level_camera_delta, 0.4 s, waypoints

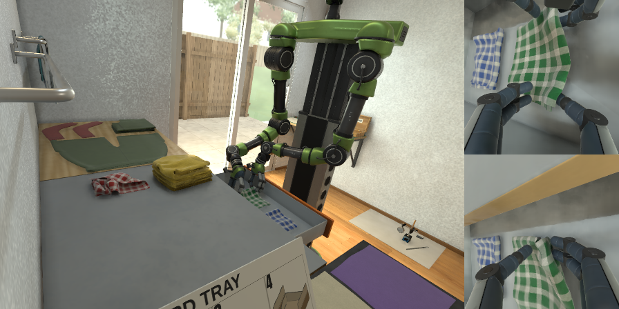R 91 631 1074, -3 83 -56, -52 47 71, 28, tips 0 -23 146, 12 22 147, -12 22 147. L 203 632 1155, -5 82 -58, -53 47 71, 29, tips 0 23 145, 12 -22 146, -12 -23 146. Base. Camera 1382, 4 36 93, 99 -12 0

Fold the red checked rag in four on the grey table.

R487458505522499513499t500500500i500500500m500500500 L492459509522499512499t500500500i500500500m500500500 B500500500
